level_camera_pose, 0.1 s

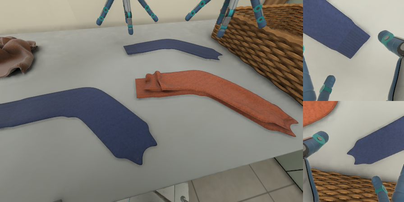R 200 111 366, 1 100 0, 35 0 94, 93, tips 0 -54 123, 96 0 108, 0 53 123, -96 0 109. L -78 131 442, -1 100 0, 22 0 -97, 93, tips 0 53 123, 96 0 109, 0 -53 123, -96 0 109. Base. Head 9 52. Camera 224, 0 78 62, 100 0 0
R550528342501600500535500594093t500500500i500500500m500500500r500500500 L480533360499600500522500403093t500500500i500500500m500500500r500500500 B500500500 E500500

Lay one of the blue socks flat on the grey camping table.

R550528344501600499550500587096t500498500m500501500 L480533361499600500532500405095t500501500m500499500 E501500
